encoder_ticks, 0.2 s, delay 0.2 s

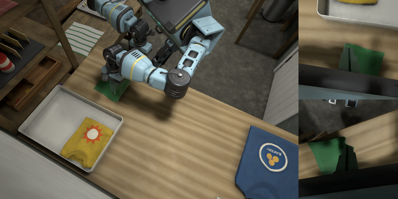R joints 131 -1 -87 109 100 -86 86, 318 95 118, -3 6 -100, -41 91 7, 3. L joints 134 36 -97 105 82 -94 -87, 546 191 122, 24 21 -95, 43 -90 -9, 2. Torso joints 340. Base. Camera 701 697 991, -28 -37 -89, -84 54 4
3533,2036,1053,3288,3183,1075,3026,3,3569,2456,942,3245,2980,982,1058,2,340,0,0,2048

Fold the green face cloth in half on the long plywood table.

3520,1950,1020,3229,3154,1080,3050,0,3540,2545,934,3320,2938,1025,1046,0,340,0,0,2048
